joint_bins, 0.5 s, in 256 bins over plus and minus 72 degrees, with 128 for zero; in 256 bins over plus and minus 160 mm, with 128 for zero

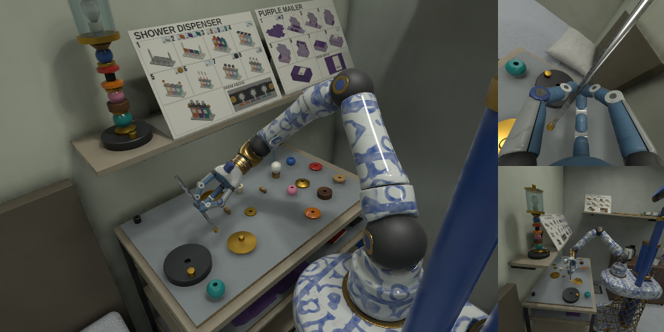R joints 38 46 39 103 48 59 -42, 521 160 177, 0 92 -39, 100 2 4, 6, tips 0 -15 146, 4 6 145, -9 6 143. Torso joints 550. Base. Camera -98 485 734, 65 -54 -54, -66 -75 -5

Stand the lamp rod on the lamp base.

127 152 138 132 145 131 107 0 128 128 128 128 128 128 128 128 128 128 128 128 128
